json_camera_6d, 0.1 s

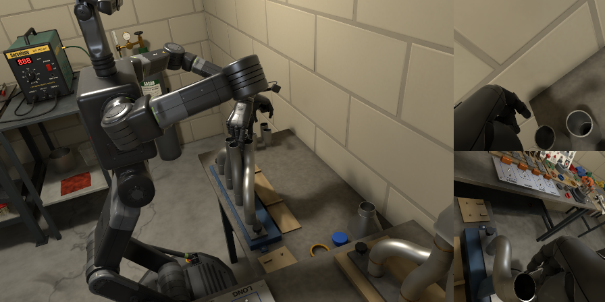R 66 -29 1178, 13 82 55, -43 55 -71, 31, tips 15 15 124, 15 78 125, 6 44 73, -10 40 65, -21 39 58. L 171 -157 1619, 13 83 53, -94 27 -19, 36, tips 15 -11 124, 15 -82 125, 6 -44 74, -10 -41 66, -22 -39 59. Base. Camera 876, -13 -83 -53
{"right": {"position": [0.066, -0.029, 1.178], "rotation": [0.891, 0.148, -0.429, -0.435, 0.548, -0.714], "gripper": 0.031, "thumb": [0.015, 0.015, 0.124], "index": [0.015, 0.078, 0.125], "middle": [0.006, 0.044, 0.073], "ring": [-0.010, 0.040, 0.065], "little": [-0.021, 0.039, 0.058]}, "left": {"position": [0.171, -0.157, 1.619], "rotation": [0.305, 0.479, -0.823, -0.943, 0.272, -0.191], "gripper": 0.036, "thumb": [0.015, -0.011, 0.124], "index": [0.015, -0.082, 0.125], "middle": [0.006, -0.044, 0.074], "ring": [-0.010, -0.041, 0.066], "little": [-0.022, -0.039, 0.059]}, "base": [0.000, 0.000, 0.000]}

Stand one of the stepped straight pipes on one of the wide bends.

{"right": {"position": [0.065, -0.038, 1.172], "rotation": [0.891, 0.148, -0.429, -0.435, 0.549, -0.714], "gripper": 0.031, "thumb": [0.015, 0.015, 0.124], "index": [0.015, 0.078, 0.125], "middle": [0.006, 0.044, 0.074], "ring": [-0.010, 0.040, 0.066], "little": [-0.021, 0.039, 0.059]}, "left": {"position": [0.171, -0.157, 1.619], "rotation": [0.305, 0.479, -0.823, -0.943, 0.272, -0.191], "gripper": 0.036, "thumb": [0.015, -0.012, 0.124], "index": [0.015, -0.082, 0.125], "middle": [0.006, -0.043, 0.074], "ring": [-0.010, -0.041, 0.065], "little": [-0.021, -0.040, 0.058]}, "base": [0.000, 0.000, 0.000]}
